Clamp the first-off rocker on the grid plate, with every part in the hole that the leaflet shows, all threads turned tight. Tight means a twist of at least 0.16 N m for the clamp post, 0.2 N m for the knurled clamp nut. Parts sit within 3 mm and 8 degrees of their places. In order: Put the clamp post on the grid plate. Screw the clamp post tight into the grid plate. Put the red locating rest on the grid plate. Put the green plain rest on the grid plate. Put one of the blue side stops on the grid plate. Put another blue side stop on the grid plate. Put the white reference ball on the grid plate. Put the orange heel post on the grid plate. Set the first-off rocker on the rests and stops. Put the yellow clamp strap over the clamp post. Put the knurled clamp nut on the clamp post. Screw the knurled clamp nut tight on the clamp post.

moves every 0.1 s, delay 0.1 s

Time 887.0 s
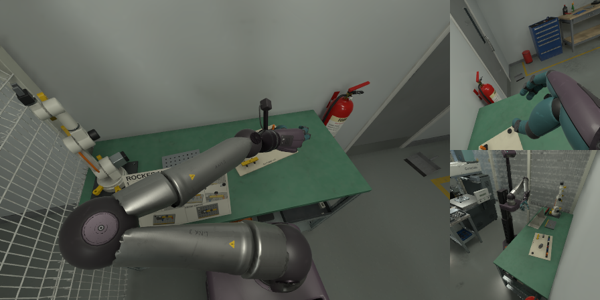C554 R559624360524556579597492477044t515517624i524576625m506576625r490540566l478539559e461573265 E489553

R492523515491479503500
R492522515491479502500
R492522515491479501500
R492523515491479500500
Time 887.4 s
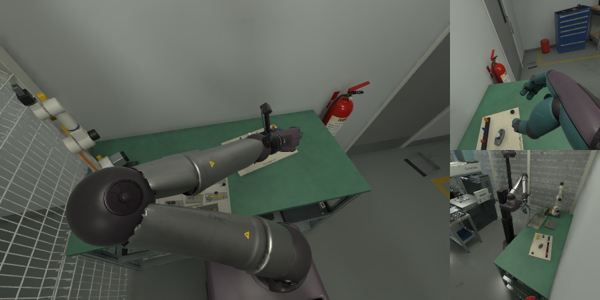C554 R555633366502565576600493503044t515517624i524576625m506576625r490540566l478539559e472559272 E489553

R492523515490479499500
R492523516490479499500e535477531
R491523516491478499500
R491523516491478498500
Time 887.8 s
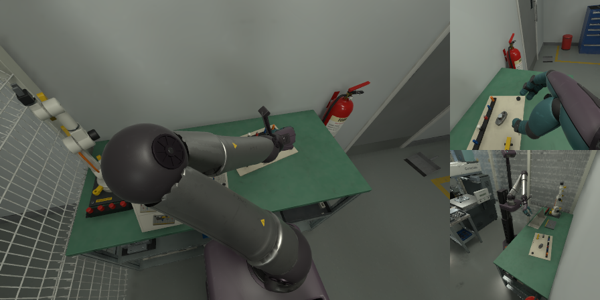C554 R551642371485574566596494528044t515517624i524576625m506576625r490540566l478539559e484551282 E489553

R491523516491479497500
R491522516491479497500
R491522516491479496500
R491523516492479496500e520502532
